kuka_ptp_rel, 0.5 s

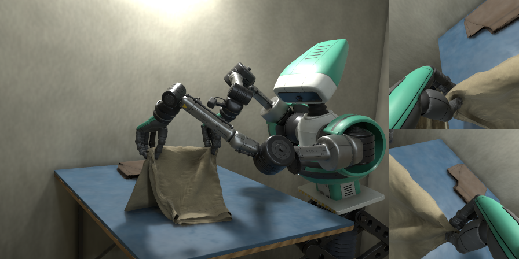R joints 146 4 -108 88 -74 107 -44, 491 7 985, 0 0 -100, 44 -90 0, 1, tips 16 33 124, 22 50 125, 4 50 126, -13 47 122, -27 49 109. L joints 97 9 -32 50 65 -93 -38, 689 67 983, 2 1 -100, -41 91 0, 1, tips 19 -42 122, 20 -60 126, 4 -56 125, -12 -51 122, -28 -52 110. Torso joints 136. Base. Camera 910 1335 1270, -26 -95 -15, -97 25 5

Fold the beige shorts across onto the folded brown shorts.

R: PTP_REL {A1 2.96, A2 2.64, A3 2.14, A4 1.04, A5 1.49, A6 3.03, A7 -1.61}
R: GRIP(0.0)
L: PTP_REL {A1 3.48, A2 -1.50, A3 0.23, A4 -0.10, A5 -0.17, A6 -2.28, A7 2.55}
L: GRIP(0.0)
